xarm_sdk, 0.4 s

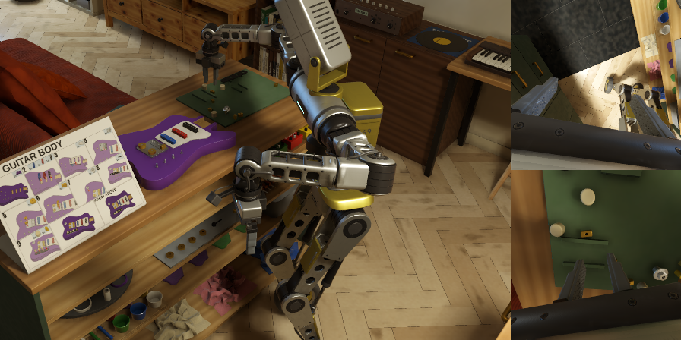R 280 -657 85, 0 1 -100, -78 63 1, 33. L 379 432 237, 0 0 -100, 0 -100 0, 110. Base. Camera 634 1447 1189, -21 -78 -59, -97 23 4
right.set_servo_cartesian([280.0, -657.3, 85.1, 179.6, 0.3, -129.0])
right.set_gripper_position(253)
left.set_servo_cartesian([379.2, 431.6, 236.6, -180.0, -0.1, 0.0])
left.set_gripper_position(850)
base.move(0.0, 0.0, 0.0)

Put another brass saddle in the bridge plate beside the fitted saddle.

right.set_servo_cartesian([263.3, -690.8, 75.6, 179.5, 0.0, -135.9])
left.set_servo_cartesian([378.9, 431.8, 236.1, -180.0, 0.0, 0.0])
